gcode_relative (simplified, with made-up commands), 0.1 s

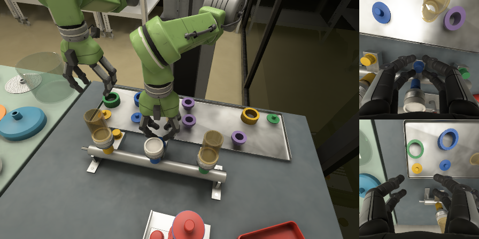R 459 -198 146, 0 0 -100, -2 100 0, 60, tips 19 -38 147, 18 38 147, -18 38 147, -18 -38 147. L 536 15 89, 0 0 -100, -13 99 0, 11, tips 19 13 147, 18 -14 147, -18 -14 147, -18 14 147. Base. Camera 846 106 518, -64 -9 -76, -18 98 4

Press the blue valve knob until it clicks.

T1 G91 G1 X0.0 Y0.0 Z0.0 A0.0 B0.0 C0.0 S59.6
T2 G91 G1 X-0.1 Y0.0 Z-0.4 A0.0 B0.0 C0.0 S2.7
T2 M100 (thumb) 0.0 -1.5 0.0
T2 M100 (index) 0.0 1.8 0.0
T2 M100 (middle) 0.0 1.3 0.0
T2 M100 (ring) 0.0 -1.3 0.0
